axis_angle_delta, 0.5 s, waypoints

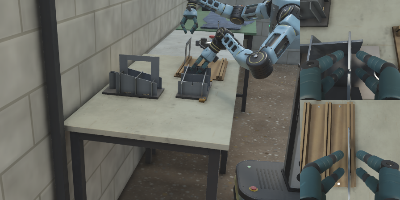R 550 -323 200, 5 47 -88, 99 -10 0, 21, tips 19 -19 131, 19 19 131, -19 19 131, -19 -19 131. L 488 128 81, 59 -2 -81, -9 -99 -4, 21, tips 18 19 131, 19 -18 131, -19 -19 130, -19 19 130. Base. Camera 452 1984 597, 13 -93 -35, -99 -14 1

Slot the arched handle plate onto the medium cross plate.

right position: -0.4 0.0 -4.8; rotation: -0.79 0.61 0.02 0.5; gripper: 0.8; thumb: 0.0 0.6 0.0; index: 0.0 -0.6 0.0; middle: 0.0 -0.6 0.0; ring: 0.0 0.7 0.0
left position: 0.0 0.4 6.8; rotation: -0.08 -0.13 -0.99 7.0; gripper: 2.1; thumb: 0.0 0.1 -0.1; index: 0.0 -0.1 0.1; middle: 0.0 0.0 0.0; ring: 0.0 0.0 0.1
base: 0.0 0.0 0.0
